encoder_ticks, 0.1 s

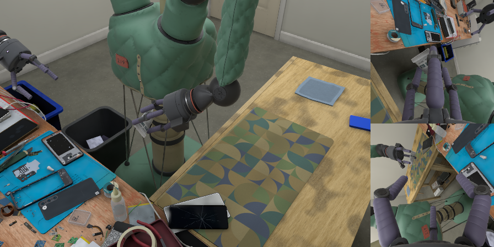R joints -1 46 8 91 46 58 82, 525 47 238, -19 83 -52, 86 -11 -50, 102. L joints 51 24 16 107 52 57 -72, 419 337 191, 43 -74 -52, 15 -50 85, 54. Torso joints 258. Camera 887 899 790, -57 -51 -64, -66 75 0
2042,2577,2141,3079,2566,2708,2984,102,2630,2320,2231,3260,2638,2697,1231,54,258

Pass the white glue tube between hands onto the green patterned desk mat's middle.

2029,2509,2137,3135,2420,2625,3084,102,2679,2296,2218,3265,2506,2607,1291,53,258
